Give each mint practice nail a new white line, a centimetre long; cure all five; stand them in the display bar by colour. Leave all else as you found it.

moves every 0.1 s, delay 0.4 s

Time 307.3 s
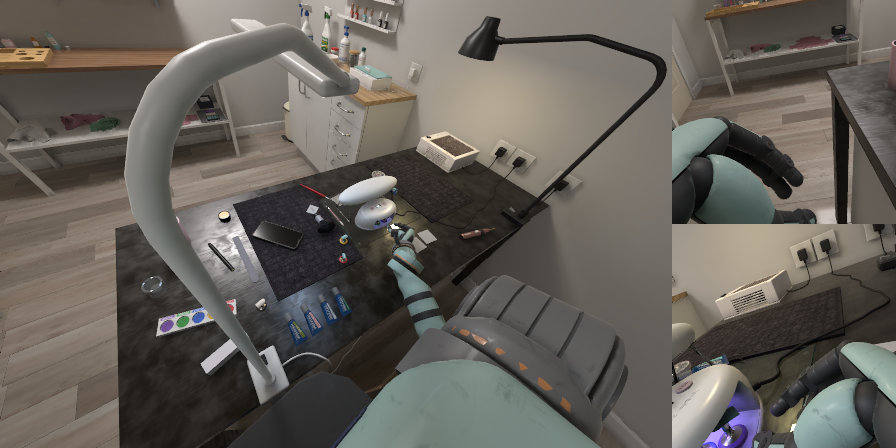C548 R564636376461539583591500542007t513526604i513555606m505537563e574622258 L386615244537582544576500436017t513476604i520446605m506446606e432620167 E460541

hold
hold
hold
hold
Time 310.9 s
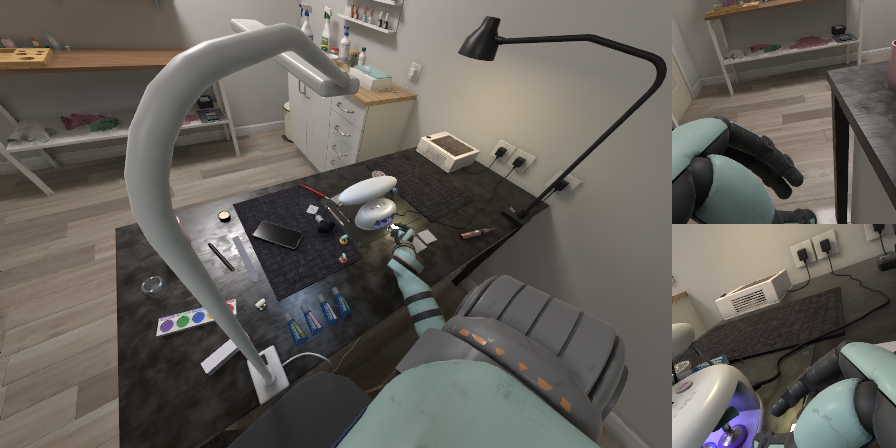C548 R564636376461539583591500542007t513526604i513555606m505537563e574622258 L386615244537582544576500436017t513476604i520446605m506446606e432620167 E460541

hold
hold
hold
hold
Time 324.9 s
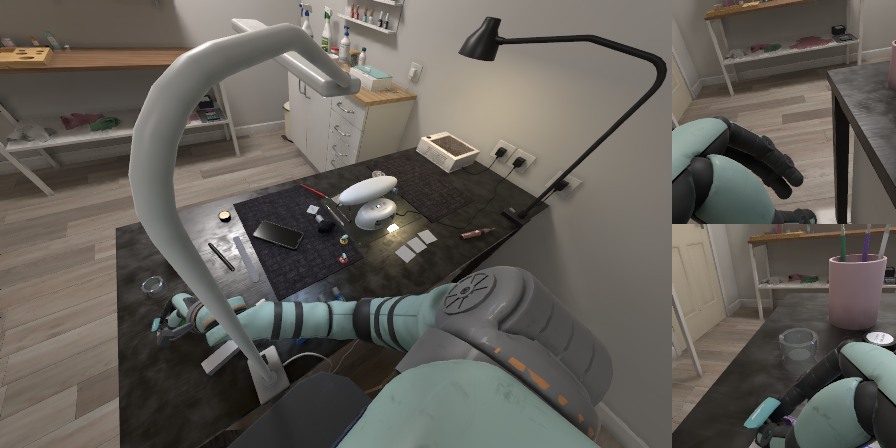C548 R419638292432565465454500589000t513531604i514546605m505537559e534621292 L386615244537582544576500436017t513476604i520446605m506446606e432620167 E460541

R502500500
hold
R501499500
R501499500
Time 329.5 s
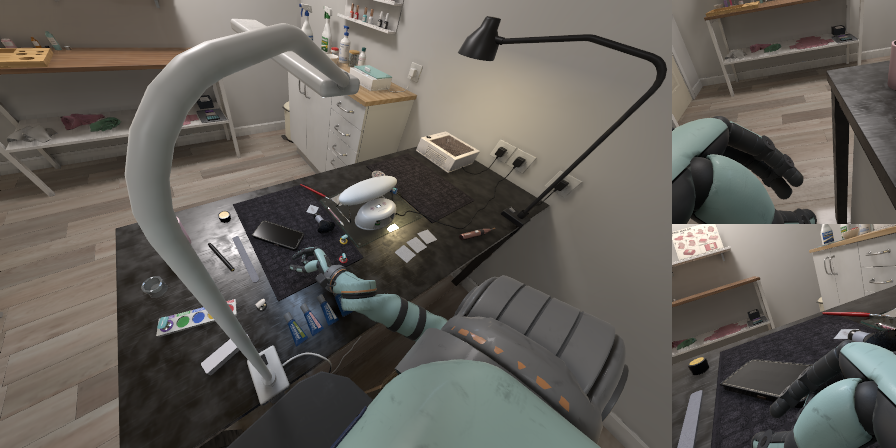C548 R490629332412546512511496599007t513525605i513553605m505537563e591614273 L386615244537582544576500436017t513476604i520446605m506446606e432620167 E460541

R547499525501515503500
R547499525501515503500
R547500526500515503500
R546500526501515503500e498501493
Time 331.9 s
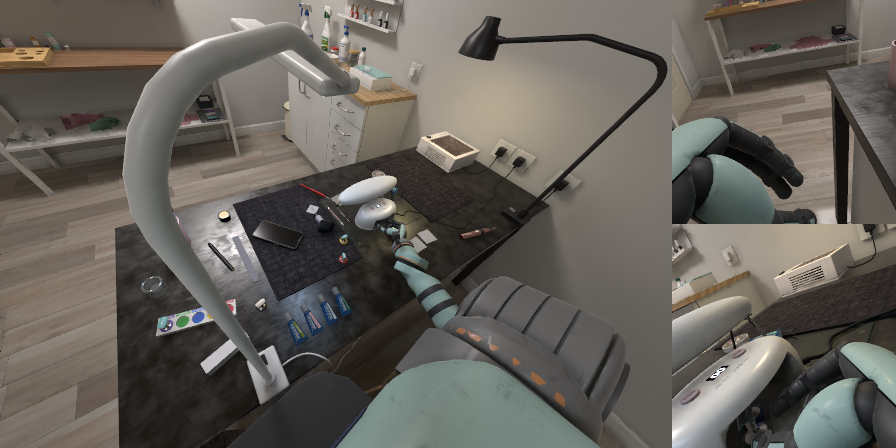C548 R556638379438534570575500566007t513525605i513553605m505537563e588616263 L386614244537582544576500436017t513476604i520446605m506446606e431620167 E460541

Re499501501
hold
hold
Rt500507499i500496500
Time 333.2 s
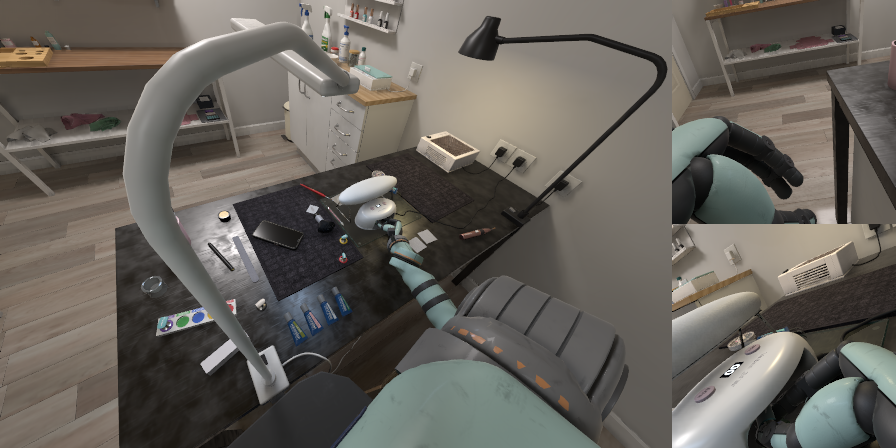C548 R553638382438534570575500566000t513532605i513548606m505537563e587617267 L386614244537582544576500436017t513476604i520446605m506446606e432620167 E460541

Rt500504499
hold
hold
R500497499
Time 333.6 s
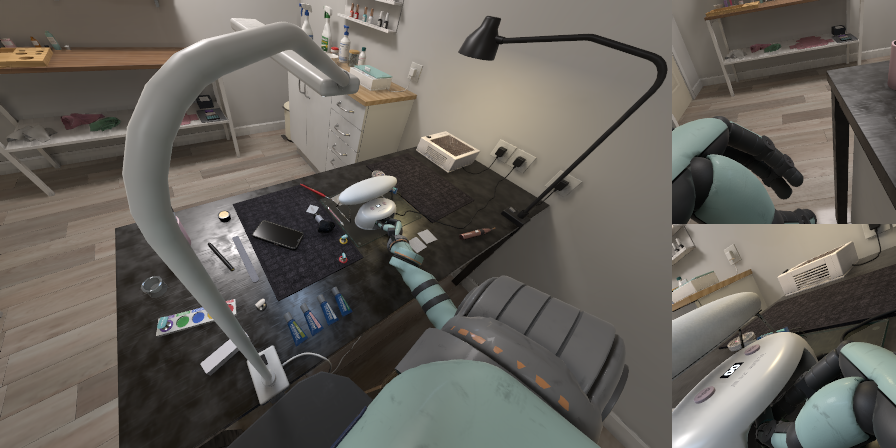C548 R553638382438534570575500566000t513532605i514548606m505537560e587617267 L386614244537582544576500436017t513476604i520446605m506446606e431620167 E460541

R500496499
R502497498
R504497495
R508497490
R511496484
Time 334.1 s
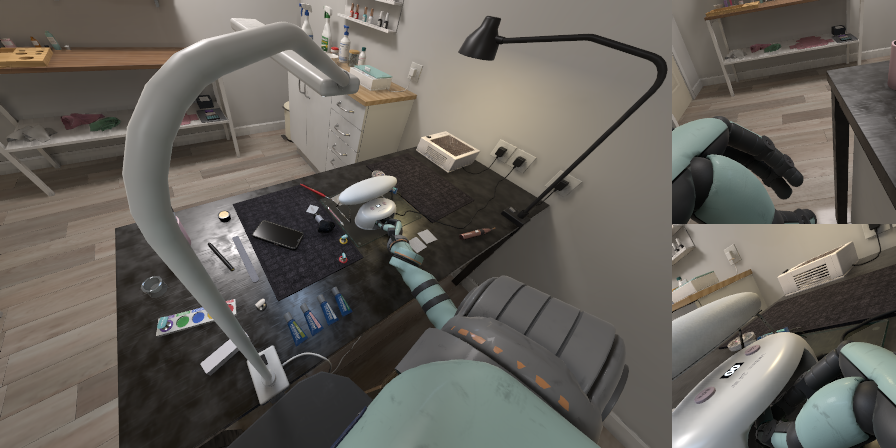C548 R553637382438534570575500566000t513532605i514547606m505537558e587617267 L386614244537582544576500436017t513476604i520446605m506446606e431620167 E460541

R502491477501497500500e514491482
R489486473500493499500e518487483
R474487472500489498500e514489487
R463490473500487498500e510492493
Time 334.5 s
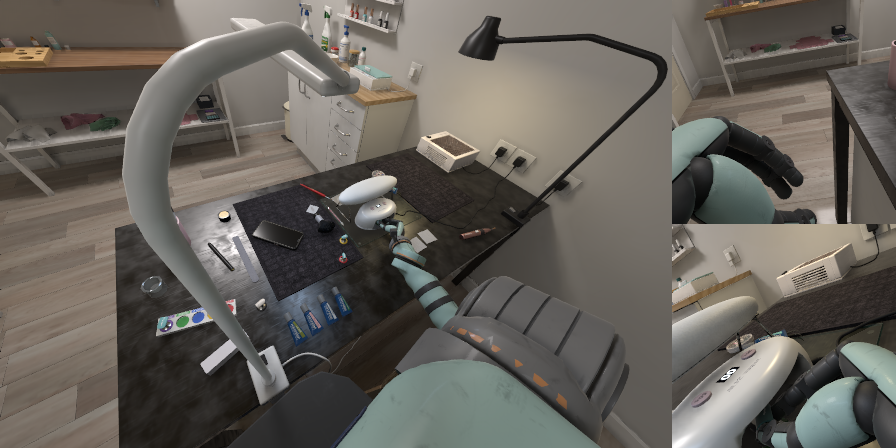C548 R555637380438534570575500566000t513532605i514547606m505537558e588616264 L386614244537582544576500436017t513476604i520446605m506446606e432620167 E460541

R458494474500487498500e507495497
R457496474500486498500e505496500
R457497474499486499500
R457498474499486499500
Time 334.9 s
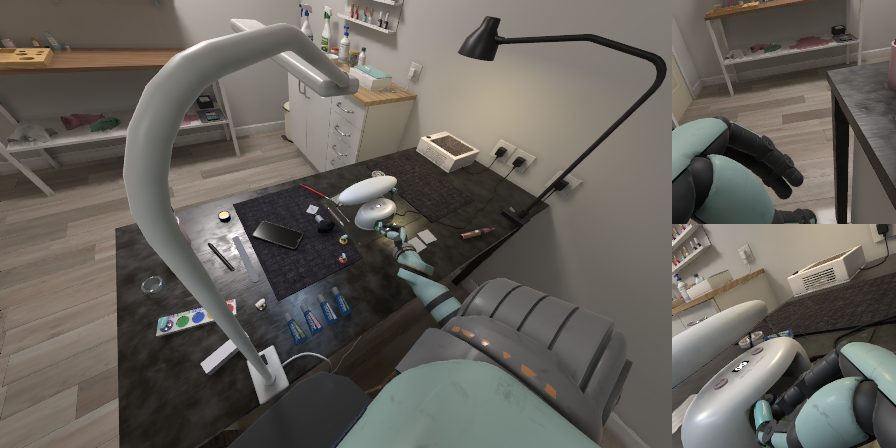C548 R550633369432535564568499573000t513532605i514547606m505537558e594612257 L386614244537582544577500436017t513476604i520446605m506446606e431620167 E460541

R457498474500486498500
R457498474500485498500e503499512
R457498474499485498500e503499516
R457498474499486498500e499501517
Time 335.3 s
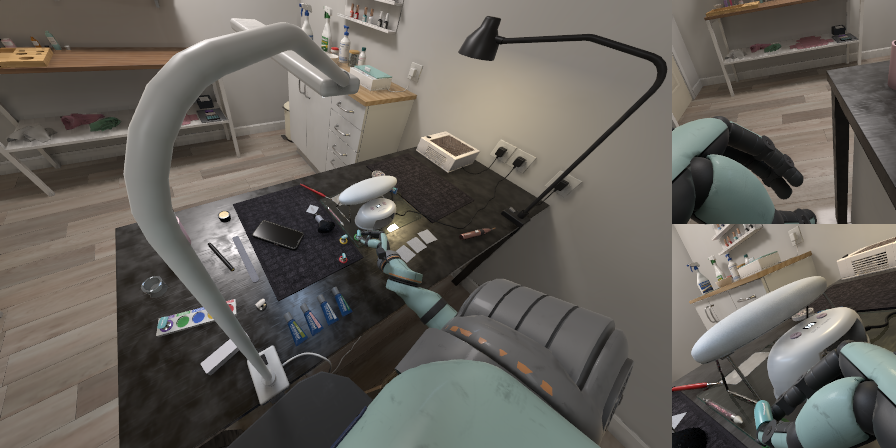C548 R531631357422538550553498585000t513532605i514547606m505537558e596611256 L386615244537582544576500436017t513476604i520446605m506446606e432620167 E460541

R457498474500486498500e496503519
R456498474500486498500e494505521
R457498474499486498500t501504499e491506523
R457498474499486498500e489506525
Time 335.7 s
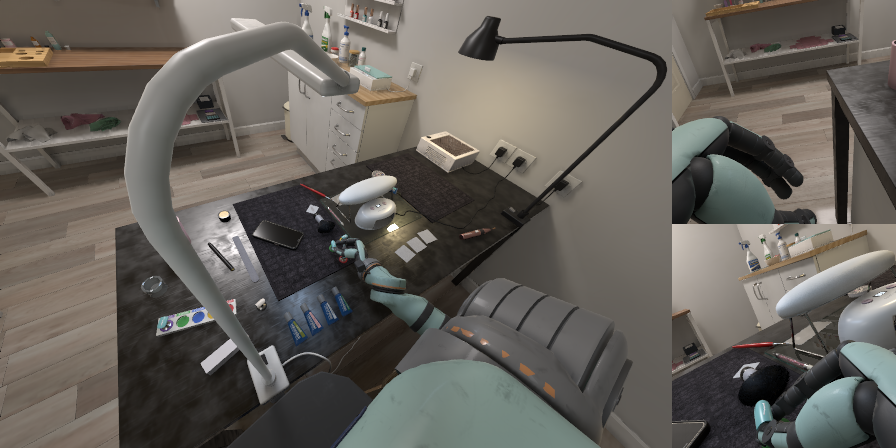C548 R512631346415541533534497594000t513532605i514547606m505537558e596611260 L386614244537582544576500436017t513476604i520446605m506446606e432620167 E460541

R456498474499485498500
R457498474500485498500
R457498474500486498500
R457499474499486498500e475507528
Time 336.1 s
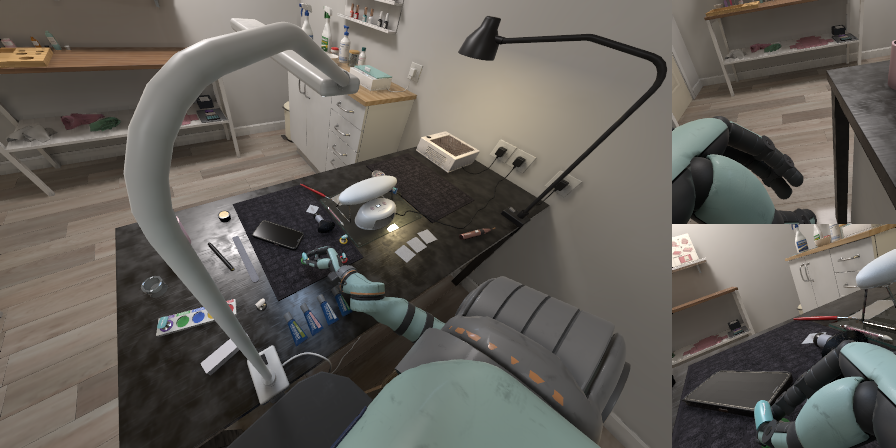C548 R495631335412544518518496598000t513532605i514547606m505537558e592614268 L386615244537582544577500436017t513476604i520446605m506446606e431620167 E460541

R456499473499486498500e472505530
R456499474499486497500
R456499474500486497500
R457500475500486498500
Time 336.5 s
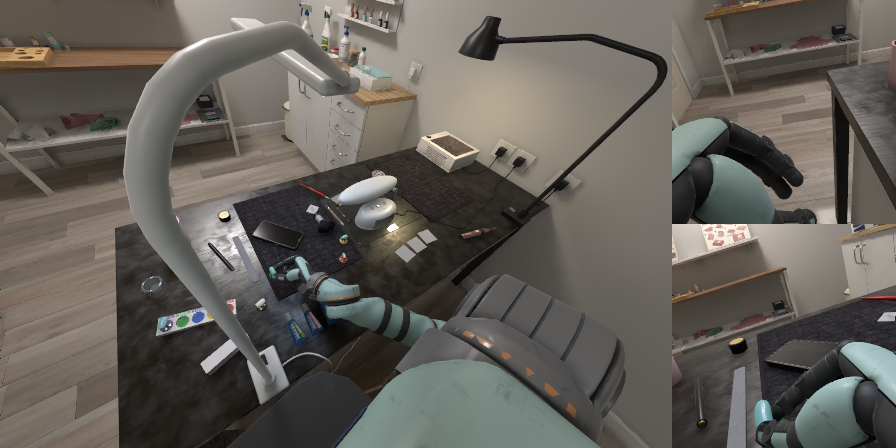C548 R473631322412547497495496600000t513532605i514547606m505537558e584618277 L386614244537582544576500436017t513476604i520446605m506446606e432620167 E460541

R461503477499487498500e466500523
R467505480499489498500e470498520
R476505485500492499500e477499513
R484503490500494499500
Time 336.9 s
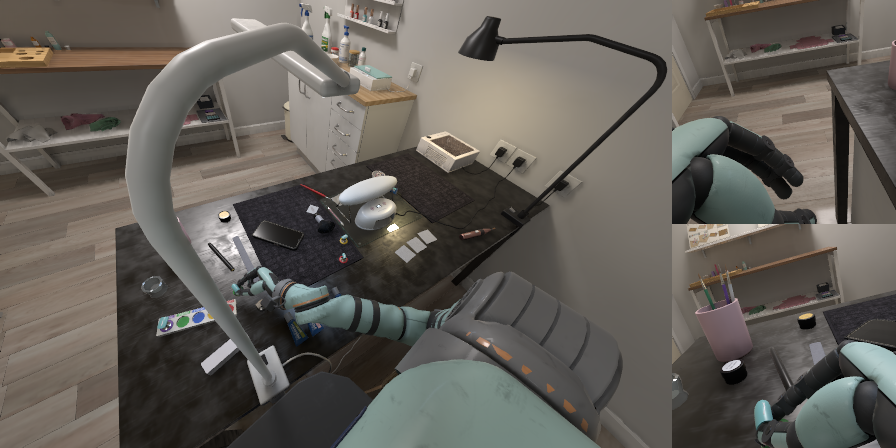C548 R454632310416550479475498597000t513532605i514547606m505537558e570620287 L386615244537582544577500436017t513476604i520446605m506446606e432620167 E460541

R493501495
hold
hold
R491498495502500497500
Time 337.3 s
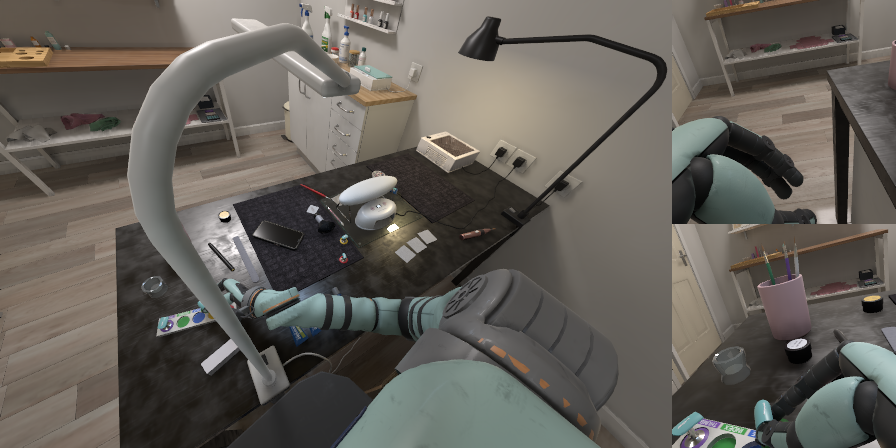C548 R440634301421551466460499592000t513532605i514547606m505537558e557621294 L386615244537582544577500436017t513476604i520446605m506446606e432620167 E460541

R482498490503500494500
R482499489503500493500
R485499491503500494500
R490501494502500496500
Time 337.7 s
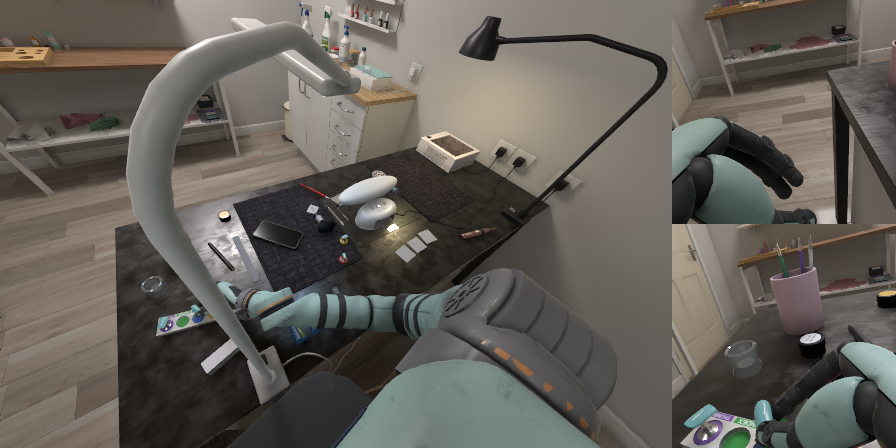C548 R438635299423552464458500591000t513532605i514547606m505537558e555620296 L386614244537582544576500436017t513476604i520446605m506446606e432620167 E460541

R495503497
R499504499
R500502499
R499501499
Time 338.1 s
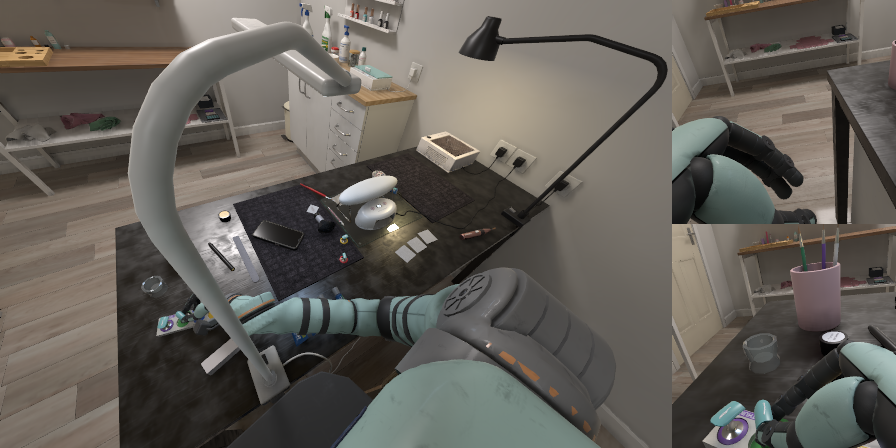C548 R430635296428561466458500591000t513532605i514547606m505537558e546621294 L386614244537582544577500436017t513476604i520446605m506446606e432620167 E460541

R498500498e497498503
R498499498
R499499499
R500499499499500502500
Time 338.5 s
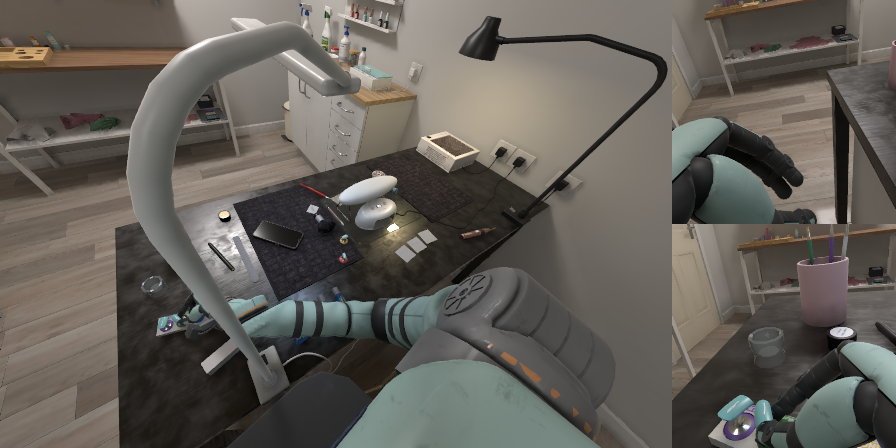C548 R429637295429562467458500591000t513532605i514547606m505537558e543622293 L386614244537582544576500436017t513476604i520446605m506446606e432620167 E460541

R501500500498500504500
R503502501498500505500
R504503501498500505500
R504503501498500505500
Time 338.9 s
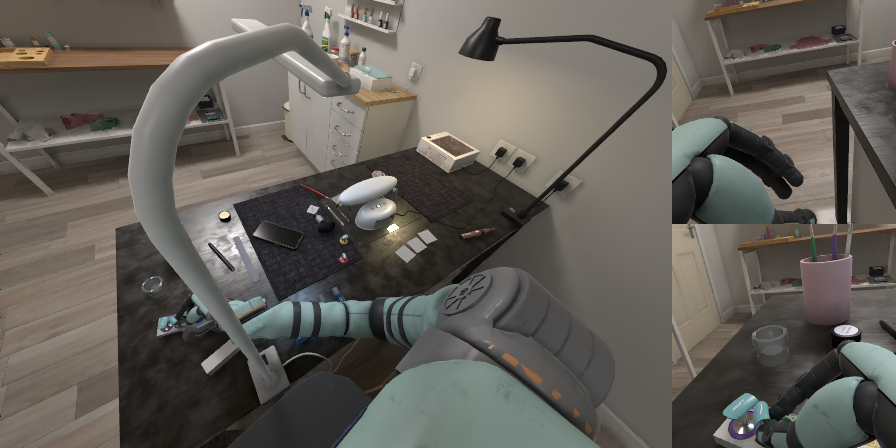C548 R427638294429562467458500591000t513532605i514547606m505537558e542621293 L386615244537582544577500436017t513476604i520446605m506446606e432620167 E460541

R503502501498500505500
hold
R501500500
hold
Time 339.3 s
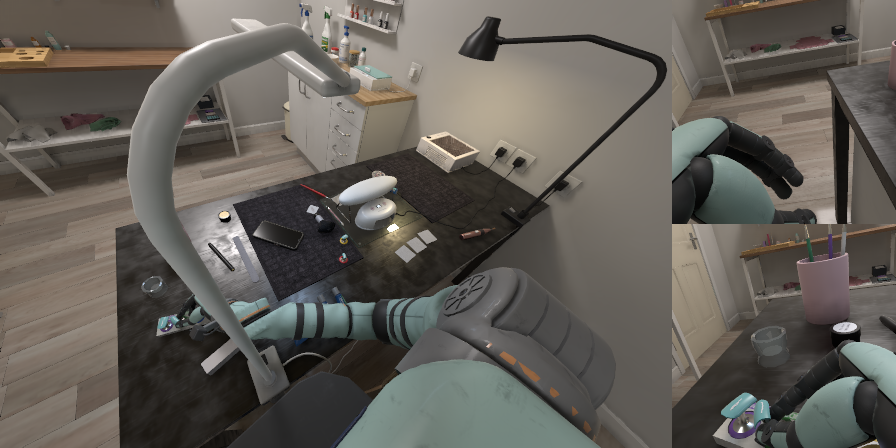C548 R428639294425556465457500591000t513532605i514547606m505537558e545622292 L386615244537582544576500436017t513476604i520446605m506446606e432620167 E460541

hold
Rt501503499i500498499
Rt500501500i500499500
Rt500499500i500501500
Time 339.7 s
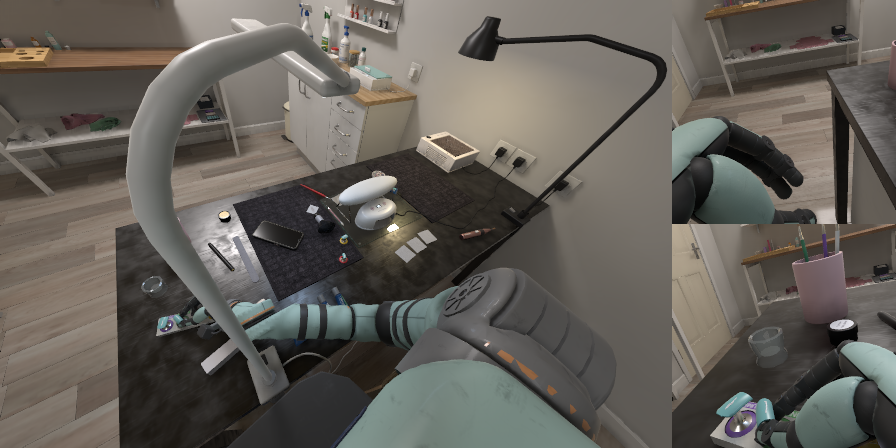C548 R428639295422552464458499591000t513532605i514547606m505537558e546622292 L386615244537582544576500436017t513476604i520446605m506446606e432620167 E460541

Rt500499500i500501500
Rt500498500i500502500
Rt500497500i500503500
Rt500495500i500505500m500500501
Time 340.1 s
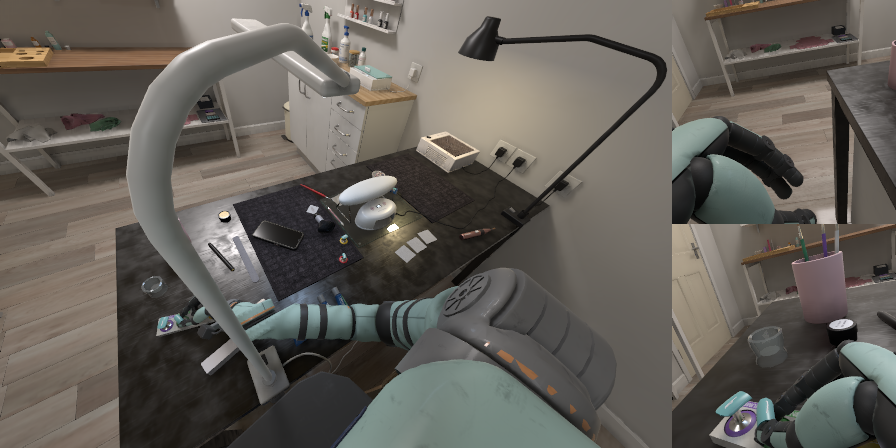C548 R428639295422552464457499591000t514532605i513548606m505537558e546622292 L386615244537582544576500436017t513476604i520446605m506446606e432620167 E460541

Rt499492499i499506499m500500502
Rm500500503
Rt498494500i499502500m500500502
Rt499497500m500500502
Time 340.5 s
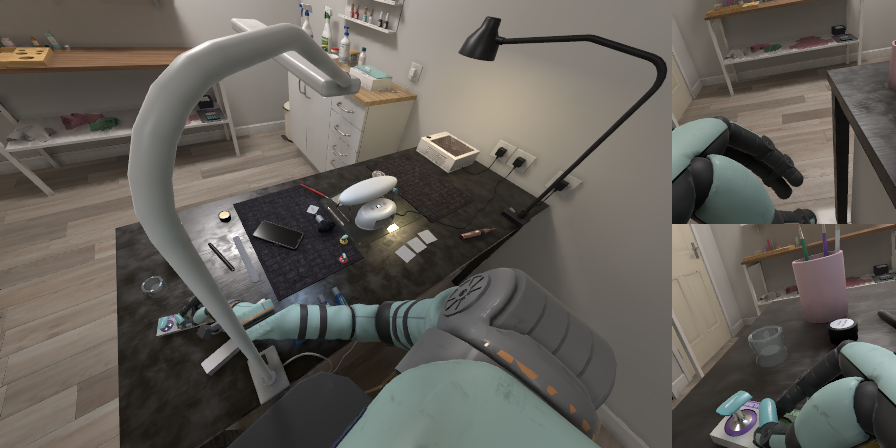C548 R428640295423552464458499591001t514530605i514550606m505537558e546622291 L386615244537582544576500436017t513476604i520446605m506446606e432620167 E460541

Rt500501500
R501498500
hold
R502497501t500501500
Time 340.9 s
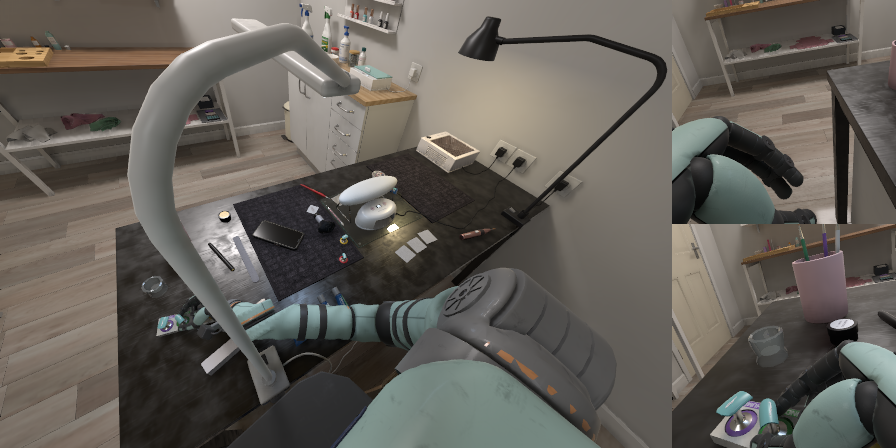C548 R428639295423552464457499591010t513523604i513555605m505537561e546622291 L386615244537582544576500436017t513476604i520446605m506446606e432620167 E460541

R508497503
R514497506
R519493508
R522489510
R520489509e519493513
R516489507
